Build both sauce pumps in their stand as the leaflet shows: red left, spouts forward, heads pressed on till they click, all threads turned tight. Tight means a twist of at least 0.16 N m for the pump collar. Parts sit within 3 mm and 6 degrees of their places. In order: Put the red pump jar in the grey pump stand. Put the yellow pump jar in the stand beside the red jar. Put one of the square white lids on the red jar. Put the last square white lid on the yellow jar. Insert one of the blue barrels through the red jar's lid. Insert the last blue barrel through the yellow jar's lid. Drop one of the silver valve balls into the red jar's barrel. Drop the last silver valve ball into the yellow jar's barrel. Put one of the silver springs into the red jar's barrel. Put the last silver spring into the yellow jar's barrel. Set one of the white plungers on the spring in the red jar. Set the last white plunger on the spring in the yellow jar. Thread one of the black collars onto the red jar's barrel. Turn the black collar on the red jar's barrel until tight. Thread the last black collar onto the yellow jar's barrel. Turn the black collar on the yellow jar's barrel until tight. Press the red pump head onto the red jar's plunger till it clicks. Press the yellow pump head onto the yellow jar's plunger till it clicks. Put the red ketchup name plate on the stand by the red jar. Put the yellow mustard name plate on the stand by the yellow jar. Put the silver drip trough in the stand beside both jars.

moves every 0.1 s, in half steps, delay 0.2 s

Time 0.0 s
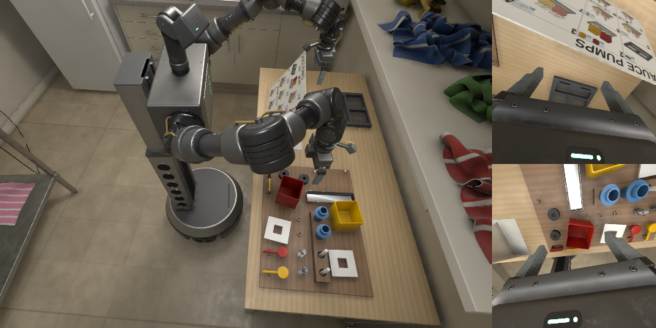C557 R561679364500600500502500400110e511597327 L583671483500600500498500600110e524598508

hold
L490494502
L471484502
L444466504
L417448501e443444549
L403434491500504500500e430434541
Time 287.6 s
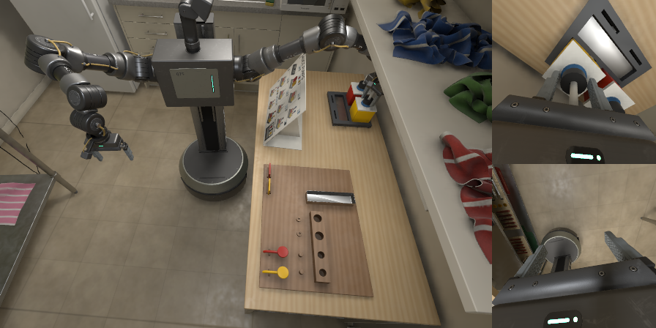C557 R373701387500600500400500496110e335620436 L655705479500600500458500591054e585624485

L500476500500408500500
L500470500500380500500
L500466500500376500500
L500468500500374500500
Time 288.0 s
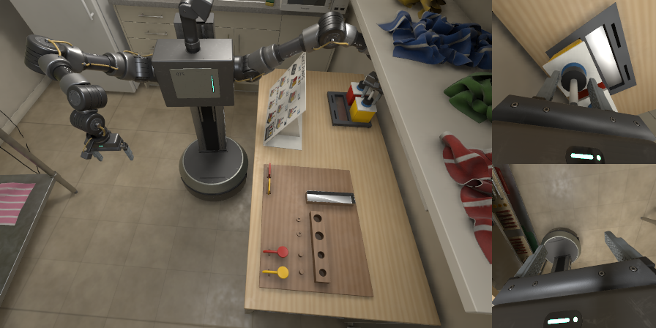C557 R374701387500600500400500496110e335620436 L656702479500600500426500568054e585622486

L500470500500374500500
L500470500500374500500
L500468500500374500500
L500468500500374500500
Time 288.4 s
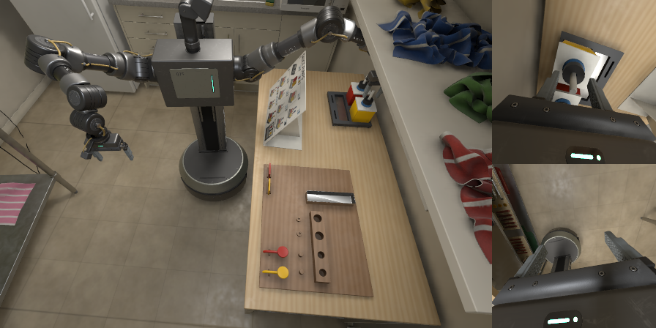C557 R373701387500600500400500496110e335620436 L656696479500600500401500490054e583618490

L498470500502374500500
L500470500502376500500
L500470500502374500500
L500470500500374500500
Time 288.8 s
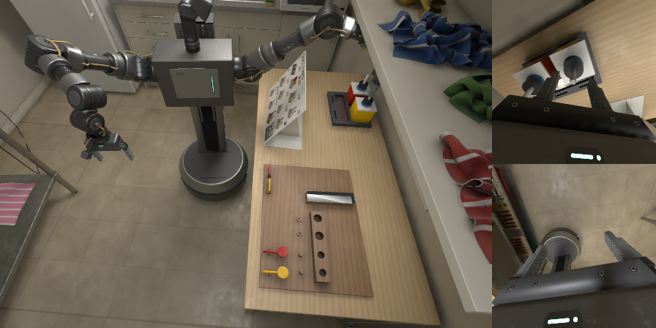C557 R373701387500600500400500496110e335620436 L656690479500600500442500418054e582617492

L500472502500382500500
L500480500500422500500
L500492500
hold
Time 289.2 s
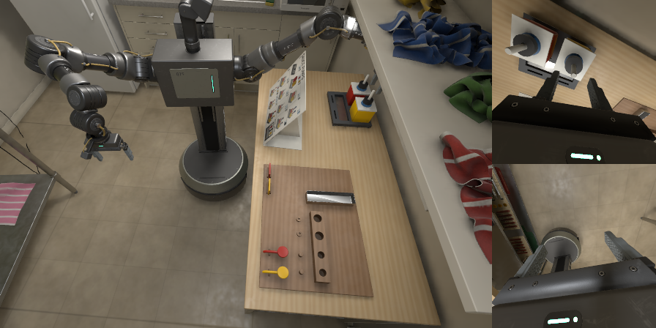C557 R373701387500600500400500496110e335620436 L656685479500600500519500402054e582617492

hold
L498498500
L498494500500500500500
hold
hold
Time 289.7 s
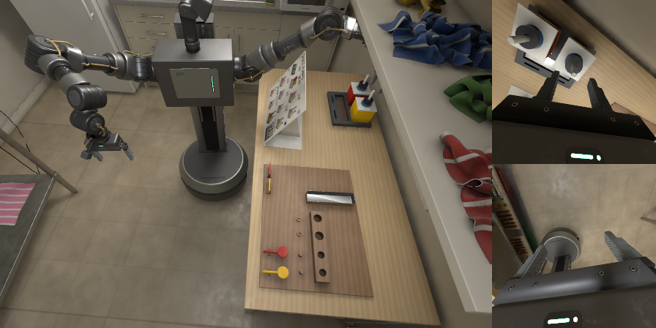C557 R374701387500600500400500496110e335620436 L656684479500600500526500403054e582618491

hold
hold
B506500496
B517500490
L500500496 B530500482
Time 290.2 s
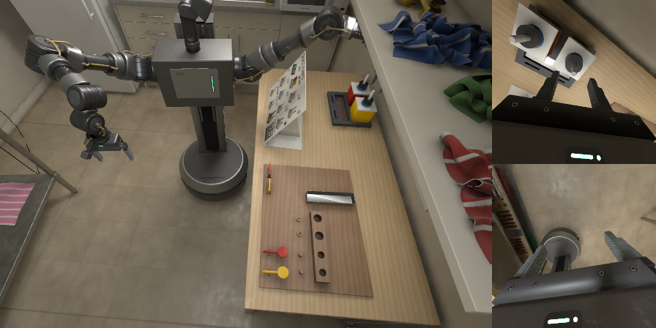C557 R373701387500600500400500496110e335620435 L655684479500600500526500403054e582618490

B542499475
R497506492 L499500488 B552498468
B560498464
B564498463
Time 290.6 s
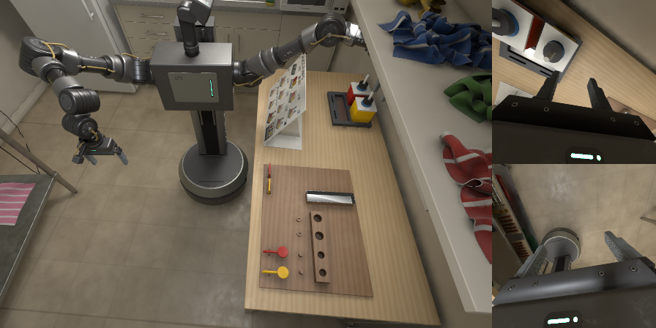C557 R366700378500600500400500502110e329620427 L653684454500600500520500402054e580618465

B566498461
B567497459
B565498461
B560498465
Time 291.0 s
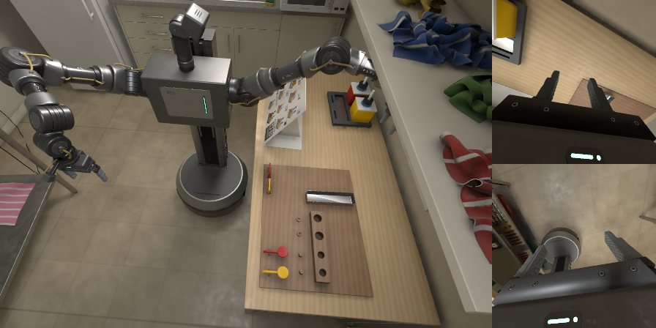C557 R353701363500600500401500511110e322620417 L646684410500600500511500401054e575618433

B552498470
B543499474
B531499483
R504496505 L503500509 B519500490
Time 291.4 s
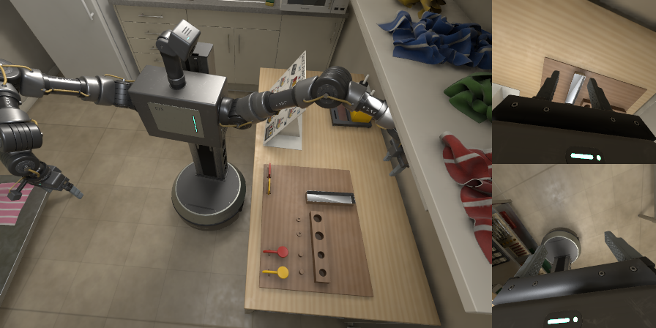C557 R336701348500600501402500522110e312620405 L633684363500600500500500400054e565618395

hold
hold
hold
hold
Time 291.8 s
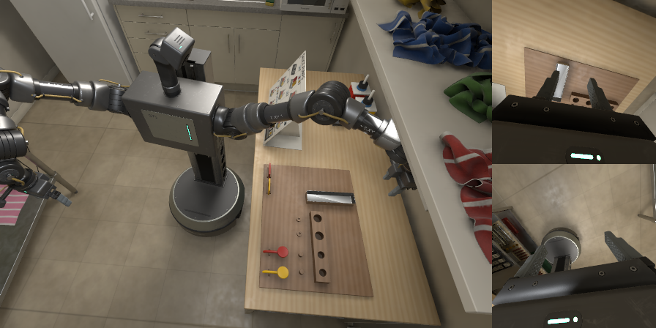C557 R331701342500600501403500525110e308620400 L627684348500600500497500400054e561618382

R497502497
hold
hold
hold
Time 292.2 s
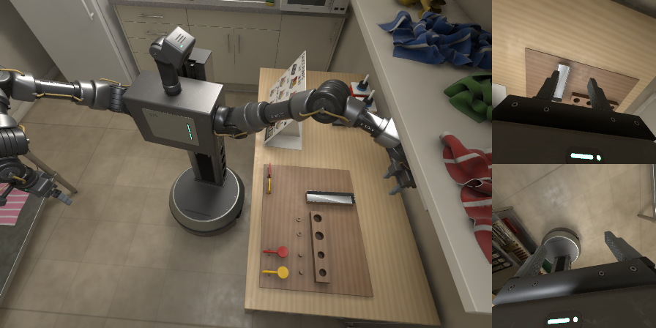C557 R331701343500600500403500525110e308620400 L628684349500600500497500400054e561618382

L492492494500500500504
L479488482
L454500459
L430522442
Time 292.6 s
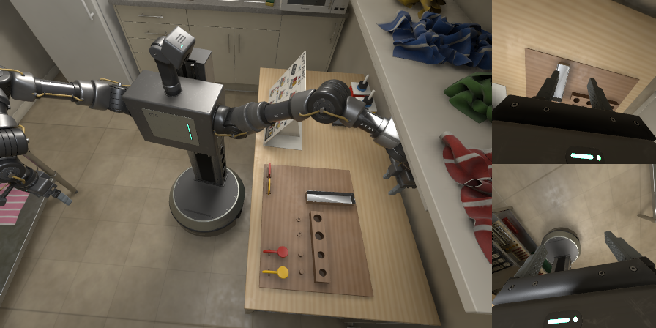C557 R331701343500600500403500525110e308620401 L627683349500600500497500400054e561617382

L414536431500502500500
L409540429
L405542430
L402542433
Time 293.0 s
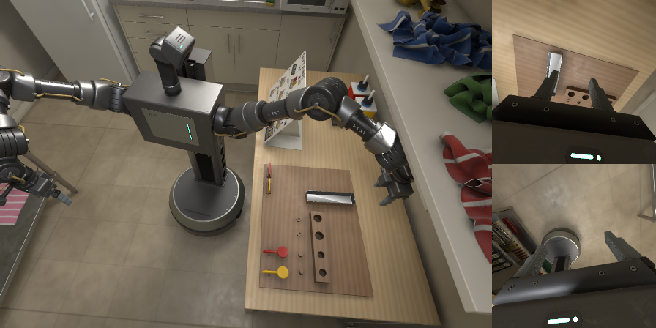C557 R331701343500600500403500525110e308620401 L613687337500600500496500400058e555613380

L399540436498502501500
L396542440
L397542443501502502500
L394544447501502502500
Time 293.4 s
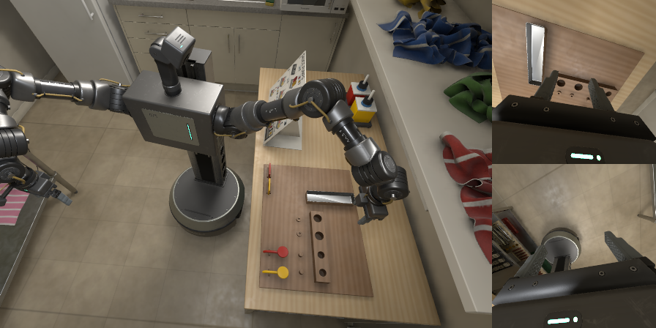C557 R331701343500600500403500525110e308620401 L597694326501600500495500400058e553612379

L393542449e498512477
L390542454498502501500e501514478
L390542459e497516473
L387542464e499522467
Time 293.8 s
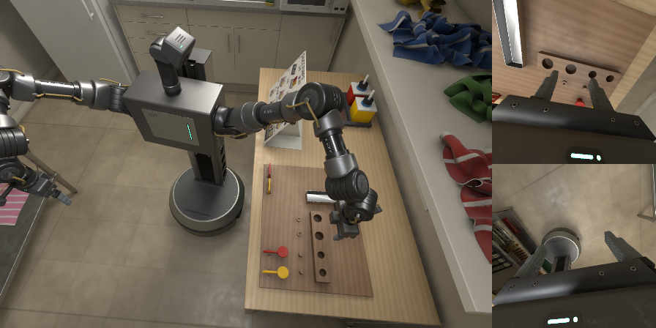C557 R331701343500600500403500525110e308620401 L576703315500600501494501400058e551612375

L384542467501502502500e495522463
L387540470e488520460
L398540475e489524457
L412538478498502501500e490526461
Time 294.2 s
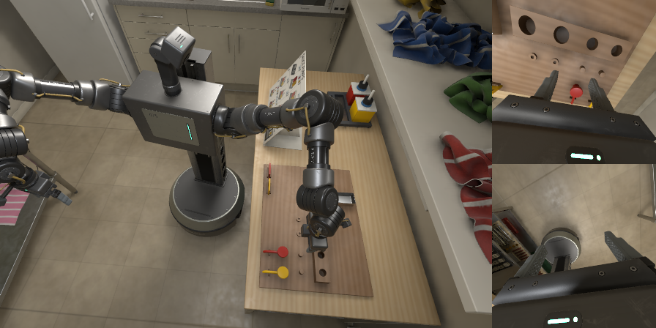C557 R331701343500600500403500525110e308620401 L555711308500600500493500400058e551616368

L445534488e498524471
L475532494
L493522498
L498516501
